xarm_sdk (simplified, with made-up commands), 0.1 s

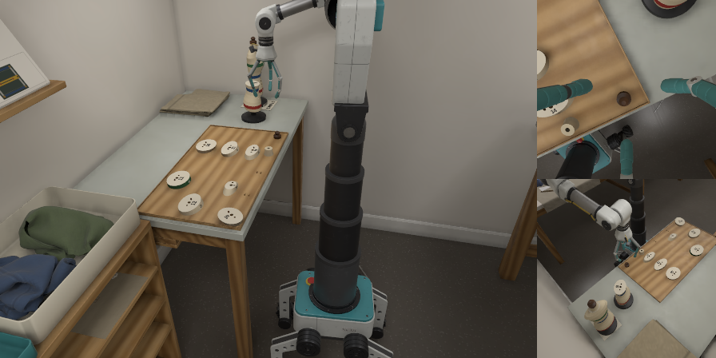R 323 -528 998, 0 -1 -100, -90 -43 0, 86, tips 0 -49 199, 43 25 199, -43 25 199. Base. Camera 60 1122 1652, 14 -83 -55, -99 -14 -3
arm.set_servo_cartesian([322.5, -528.3, 998.1, -180.0, -0.5, -64.4])
arm.set_gripper_position(417)
arm.move_thumb(0.0, -49.2, 199.0)
arm.move_index(42.9, 24.8, 199.1)
arm.move_middle(-42.6, 24.8, 199.2)
base.move(0.0, 0.0, 0.0)

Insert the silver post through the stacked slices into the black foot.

arm.set_servo_cartesian([300.9, -485.4, 983.2, -180.0, 0.0, -64.3])
arm.set_gripper_position(419)
arm.move_thumb(0.0, -49.4, 199.1)
arm.move_index(43.3, 24.9, 199.2)
arm.move_middle(-42.8, 25.0, 199.3)
